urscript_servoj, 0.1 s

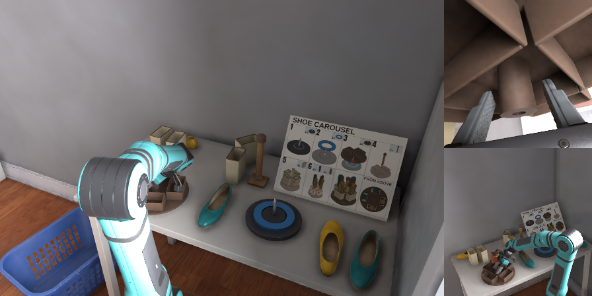R joints -4 -17 139 49 51 -95, 472 158 41, 22 60 -77, -94 35 0, 60. Camera -599 -334 925, 83 17 -53, 20 -98 0
servoj([-0.0645, -0.2955, 2.4189, 0.8512, 0.8950, -1.6647])
rq_move(116)

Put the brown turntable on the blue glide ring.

servoj([-0.0693, -0.2886, 2.4240, 0.8599, 0.8835, -1.6735])
